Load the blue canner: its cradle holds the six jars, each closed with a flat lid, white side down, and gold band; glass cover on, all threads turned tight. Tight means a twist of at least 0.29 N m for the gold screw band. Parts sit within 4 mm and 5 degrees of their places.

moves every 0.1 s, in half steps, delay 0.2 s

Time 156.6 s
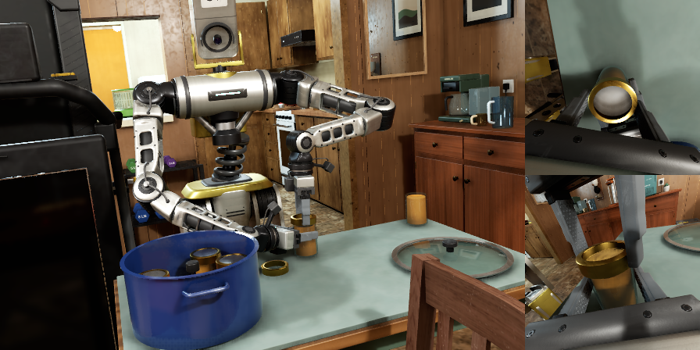C511 R524601576574517565566500424065e423560566 L522592575497600498513499401071e587526611

hold
hold
L500502502500550498500e500486490
L500502502500600498500
L502504502500620498500
L502502502500622500500e500476488
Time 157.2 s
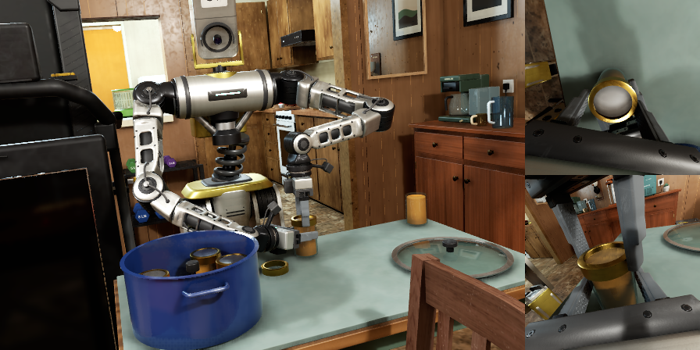C511 R524601576575517564565500424065e423560566 L522593575500600499500499400071e585526609

L502502502500622500500
L502504500500622500500
L502502500500622500500e498476488
L502502500500622500500
L502502500500622500500
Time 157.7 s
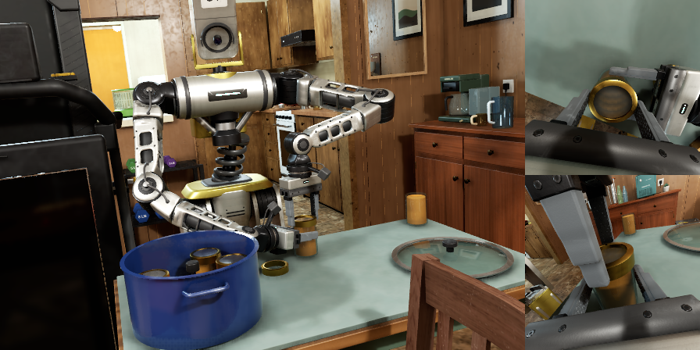C511 R524601576575517564565500424065e423561566 L523593575499600500410499456071e586520606

L502502500500622500500e496474486
L502502498500622500500
L500502498500622500500
L500502498500622500500
L500502498500622500500e494476486
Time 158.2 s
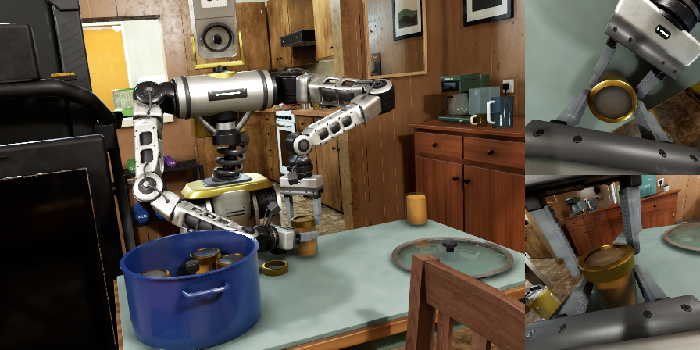C511 R524601576575517564565500424065e423561566 L523594575499600500421499561071e585513603

L500502498500622500500
L500502498500622500500
L498502500500622500500e492474486
L498502500500622500500
L498504500500622500500
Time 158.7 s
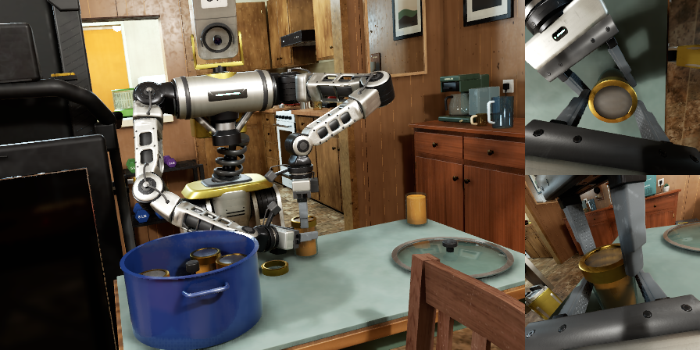C511 R524601576575517564565500424065e423561566 L523594575500600500520500598071e583508599

L498504500500622500500
L498502500500622500500
L498502502500622500500
L498502502502622500500e496496496
L498504502502622500500
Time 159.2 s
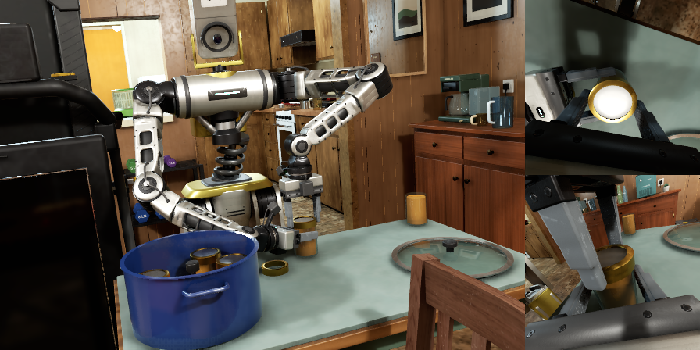C511 R524601576575517564565500424065e423560566 L523594574501600500597499525071e581502596

L500502502500622500500
L500502502500614500500
L500502502500574500500
L500502502500528500510
L502502502500504500508
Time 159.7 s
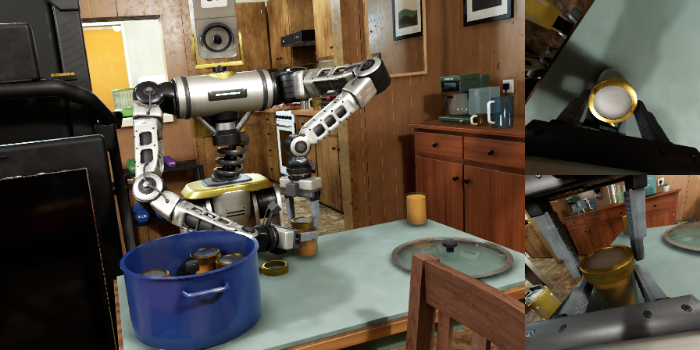C511 R524601576574518564565500424065e423561566 L523594575500600499567499426071e579499594

hold
hold
L498500498500492500500
L500500498500450500500e500502500
L500500498500406500500
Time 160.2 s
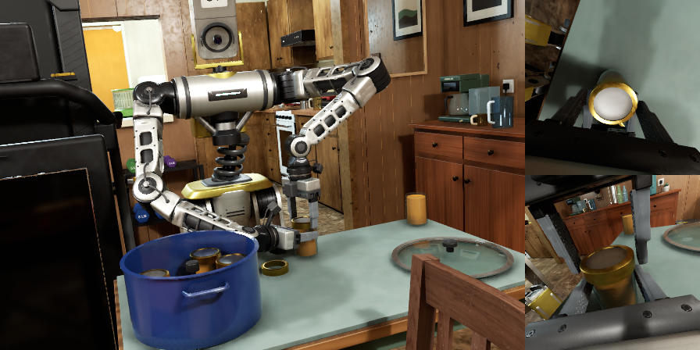C511 R524601576574517564565500424065e423561566 L523595575500600499557499418079e579498594

L502500500500384500500
L502500500500378500500
L502500500500378500500
L502500500500378500500
L502500500500378500500e510518512
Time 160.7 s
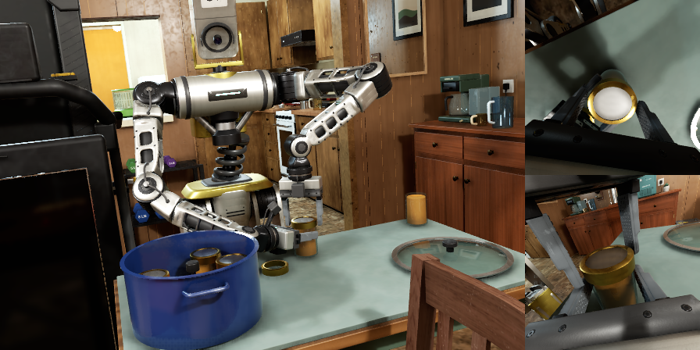C511 R524601576574517564565500424065e423561566 L523595575501600500599499483079e581502596

L500500500500378500500
L500500500500378500500
L500500502500378500500
L500500502500378500500
L500500502500388500500e504518510
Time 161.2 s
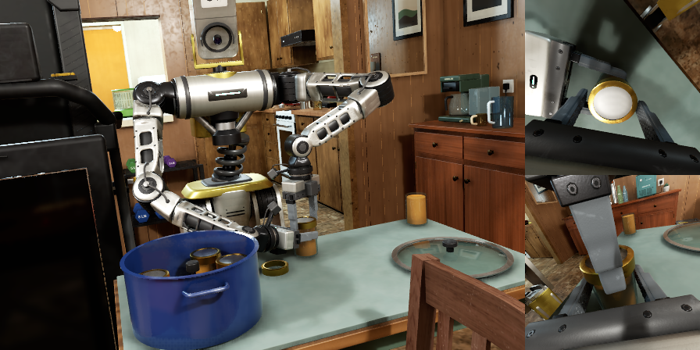C511 R524601576574517564565500424065e423560566 L523595575500600501558499581079e583509599

L500500502500428500500
L500500500500472500476
hold
hold
hold
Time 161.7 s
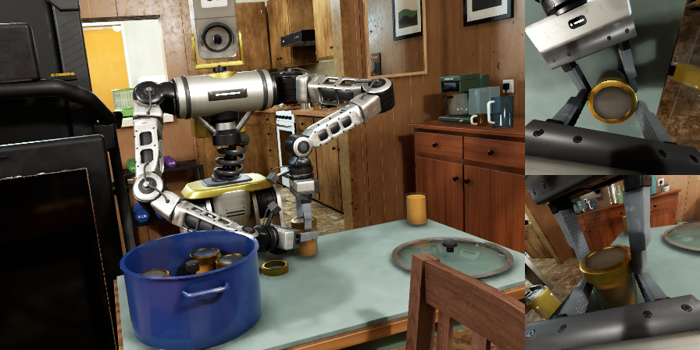C511 R524601576574517565566500424065e423561566 L523595575500600500485499599071e585513602

L500500500500508500500
L500502500500550500500
L500502500500596500500
L500502498500618500500
L500502498500622500500e490476484
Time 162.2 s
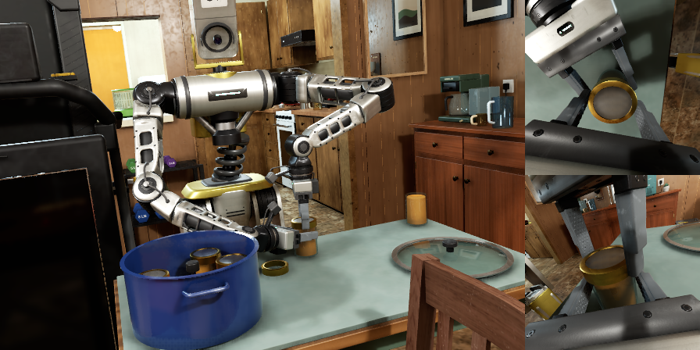C511 R524601576574517564565500424065e423561566 L523595575500600501509499600071e584512601

L500502500500622500500
L500502500500622500500
L498502500500622500500e488476484
L498502500500622500500
L498502500500622500500
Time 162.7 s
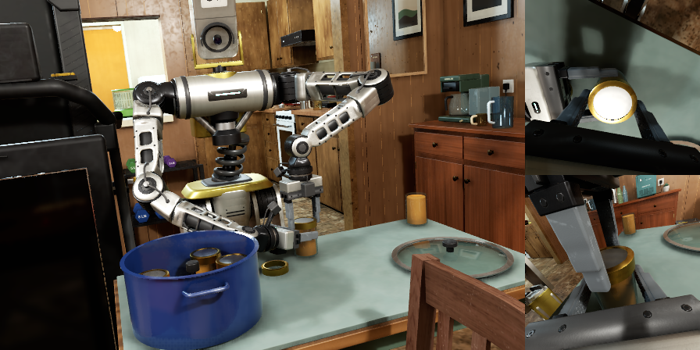C511 R524601576574517564565500424065e423561566 L523595575500600500593499536071e582506598

L498502500500620500500e486478486
L498502500500606502500
L500502500500588500500
L500502502500566500500
L500502502500546500500
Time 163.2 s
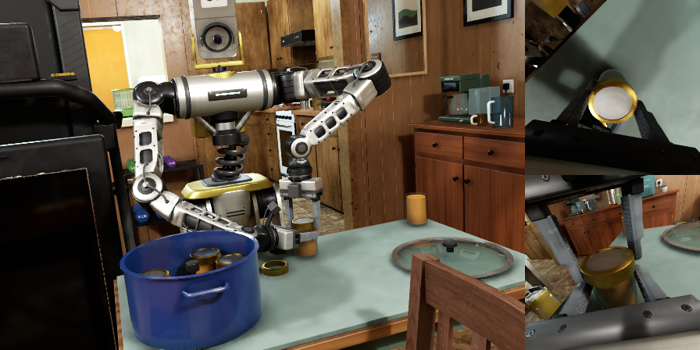C511 R524601576576517563564500423065e423561566 L523595574500600500580500439070e580500594

L498500502500528500500
hold
hold
L500500502500506500514
R498500500500494500500 L500500502502508500500
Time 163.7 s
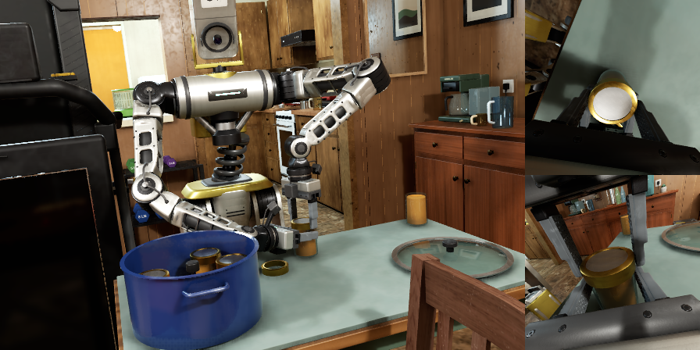C511 R525601576576517563564500423065e423561566 L523595575500600499560499420070e579499593

hold
R500500500500498500520 L500498498
L500488498
L500476500
R500500500 L506472502498494500500
